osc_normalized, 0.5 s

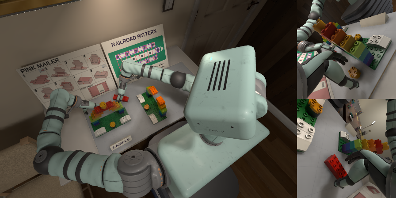R 509 129 45, 19 22 -96, -76 65 0, 63, tips 12 2 105, 18 77 105, 3 77 105. L 482 311 50, 0 0 -100, 27 96 0, 62, tips 12 -2 105, 18 -77 106, 3 -76 105. Base. Camera 35 232 798, 42 -28 -86, -50 -86 4

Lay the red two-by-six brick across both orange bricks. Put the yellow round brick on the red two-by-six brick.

[-0.005, 0.007, -0.104, 0.000, 0.000, 0.000, 0.08, 0.000, 0.078, 0.000, 0.000, -0.097, 0.000, 0.000, -0.089, 0.000, 0.003, -0.011, -0.118, -0.002, 0.001, -0.014, 0.03, -0.001, -0.066, 0.000, -0.006, 0.070, 0.000, 0.000, 0.089, 0.000, 0.000, 0.000, 0.000]
